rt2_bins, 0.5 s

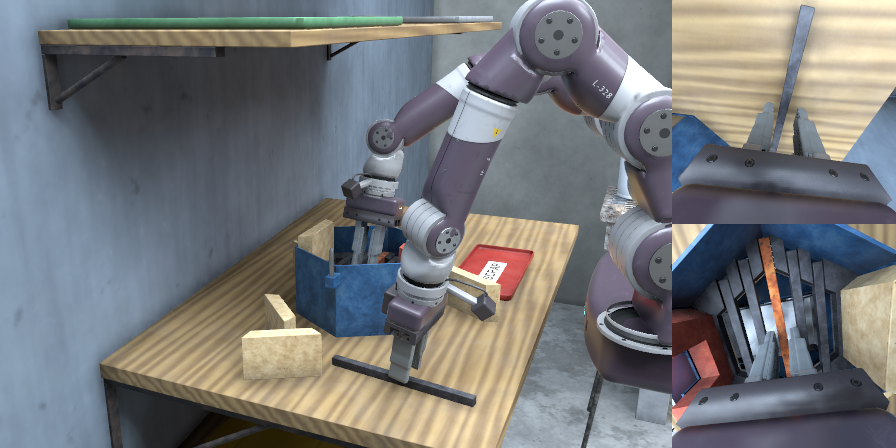R 533 31 93, 9 21 -97, 100 2 9, 18. L 371 256 34, 18 -10 -98, 10 99 -9, 29. Base. Camera 77 1086 513, 42 -86 -29, -90 -44 -1

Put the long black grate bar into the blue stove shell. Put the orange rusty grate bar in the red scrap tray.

0 128 128 117 128 130 127 206 134 127 115 128 128 128 176 128 128 128
